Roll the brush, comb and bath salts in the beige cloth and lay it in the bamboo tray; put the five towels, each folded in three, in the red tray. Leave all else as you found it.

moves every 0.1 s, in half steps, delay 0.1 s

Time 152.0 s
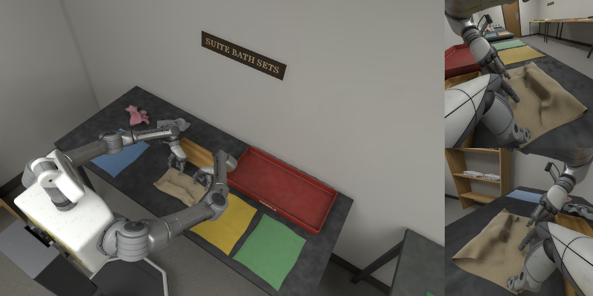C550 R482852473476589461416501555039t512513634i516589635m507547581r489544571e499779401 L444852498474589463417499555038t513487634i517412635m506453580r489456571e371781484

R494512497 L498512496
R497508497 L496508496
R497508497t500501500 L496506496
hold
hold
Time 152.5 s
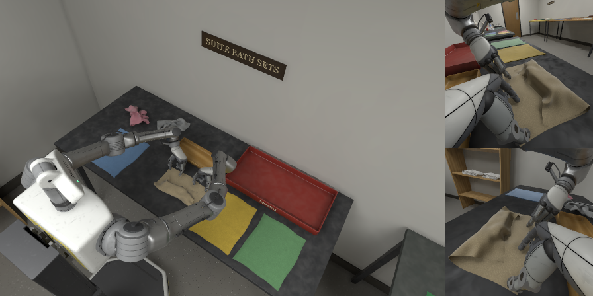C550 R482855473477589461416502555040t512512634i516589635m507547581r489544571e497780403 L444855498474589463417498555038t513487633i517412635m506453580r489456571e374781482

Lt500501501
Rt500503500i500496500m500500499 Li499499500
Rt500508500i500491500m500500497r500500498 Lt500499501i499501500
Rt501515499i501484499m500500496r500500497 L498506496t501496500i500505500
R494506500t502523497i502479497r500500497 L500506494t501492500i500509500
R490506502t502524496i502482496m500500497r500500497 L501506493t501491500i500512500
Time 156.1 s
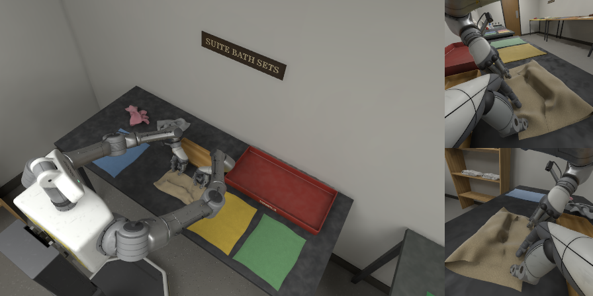C550 R480855475476589462416501554010t516533634i517570635m507547580r489543571e496779404 L446855497473589464417497555014t515470635i516428635m507453580r489457571e376780481

hold
Rt499493501
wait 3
Rt499495501i499503500
hold
hold
L498502496t501497500i500501500
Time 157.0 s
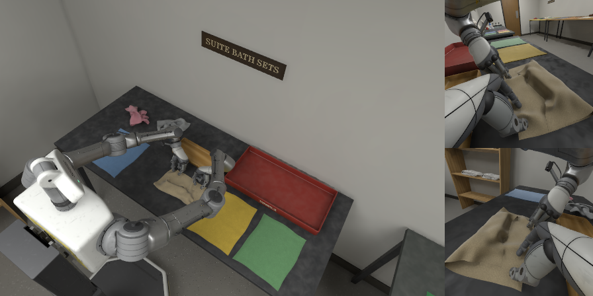C550 R480855475476589462416501555015t515529634i516573635m507547581r489543571e496779404 L446855497473589464417497555013t515470635i516428635m507453580r489457571e376780481

Rt500498501i500500499 L498504496t501494500i500504500
Rt500505499i501494499m500500498r500500499 L497506494i500504500
Rt501510498i502490498m500500496r500500497 L497506494t501493500i500505500
Rt501515496i502486497 L498506493t501493499i500505500
Rt500498500i499504501m500500502r500500501 L500506492t501492499i500505500
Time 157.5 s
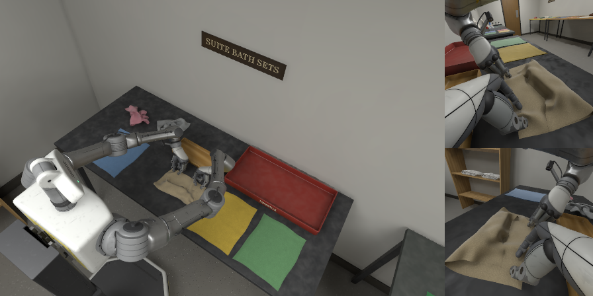C550 R480855474477589461416502554007t516534633i517566634m507547578r489543569e496779404 L446855497472589464417496555009t515468635i517433635m507453580r489457571e377780481

Rt498492502m500500502 Lt502491499i501505500
Rt498487503m500500502 L500506492i500505500
Rt498490502i499506501m500500501r500500501 Lt501494500i501505500
Rt498491502i499505501 L497506492t501494500i501505500
Rt498491502 L497506492t501494500i501505500
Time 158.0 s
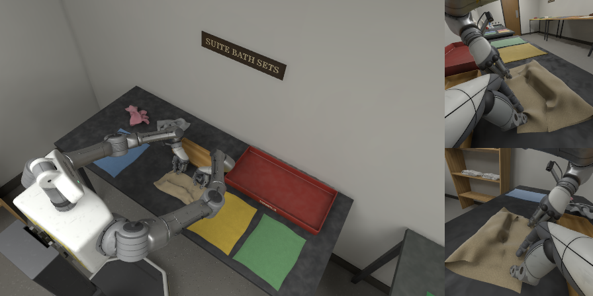C550 R480855474476589462416501554011t515532634i517571635m507547580r489543571e496779404 L447855497472589464417497555000t517461635i518440636m507453580r489457571e378779480

L500506492t501492499i500506499
Lt502491499i501507498
Lt502490497
Ri500499500 Lt502482494i502513495m500500498r500499498
Rt499493500 Lt503474490i503521491m500500496r500500497
Lt503472489i504524490r500500497
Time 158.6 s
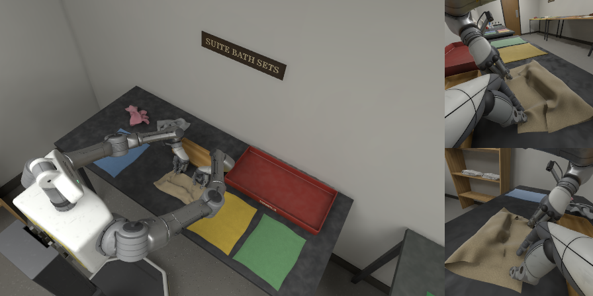C550 R479855475477589461416501554014t515530635i516573636m507547581r489543571e496779404 L447855497472589464417496555000t517460636i518444636m507453580r489457571e379779480

Lt504472489i504523490m500500497r500500497
Ri500499500 Lt503472489m500500497r500500497
Lt504471489i503523490m500500497r500500497
Rt500502500i500495499m500500499 Lt504471489m500500497r500499497
Rt501508499i501491498m500500497r500500498 Lt504471489m500500497r500499497
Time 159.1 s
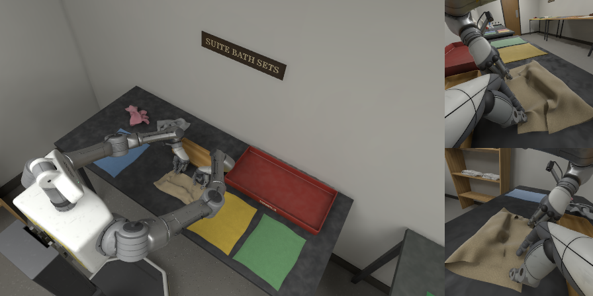C550 R479855475476589462416501554017t515527634i516572636m507547580r489543571e496779404 L447855497472589464417497556000t517460636i518445635m507453574r489457566e379779480

Rt501511498i501489497m500500496r500500497 Lt504469488i504523489m500500497r500499497
Rt500501500i499503500m500500501r500500501 Lt504469488m500500497r500499497
R497500497m500500502r500500502 Lt504469488m500499497
R497494497t499495502i499508502 Lt504470489r500499498
R498486496t499495502m500500501 Lt504470489r500499499
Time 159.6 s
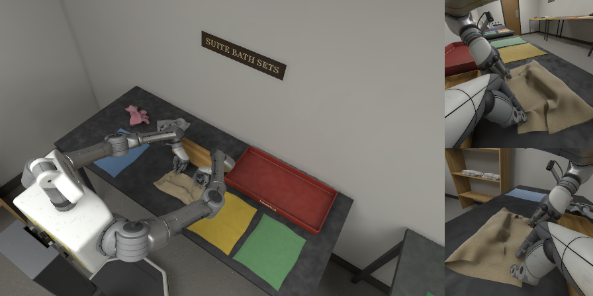C550 R480855474477589461416502554010t516532634i516569635m507547580r489543571e496779404 L447855497472589464417496555000t517460636i518445635m507452569r489455561e379779480

R500478497 Lt504470489
R500476497t500500499 Lt504470489r500499500
R499480499t500501499 Lt504470488
R499486499 Lt504470488
Lt504470488
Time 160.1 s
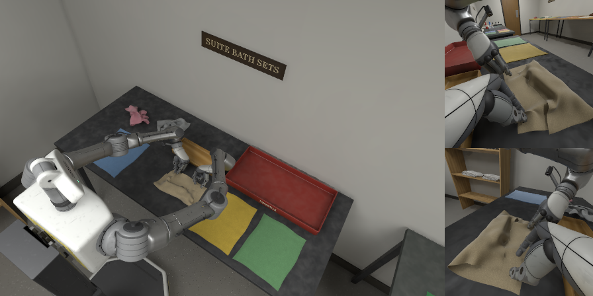C550 R480851474477589462416502555014t515529634i516571636m507547580r489543571e499778402 L447855497472589464417496555000t517459636i518445636m507452568r489453560e379779480

Lt504470489
Lt504470489
Lt504470489
Lt504470488
Lt504470488
R497500500 Lt504470488
Lt504470488
Lt504470488
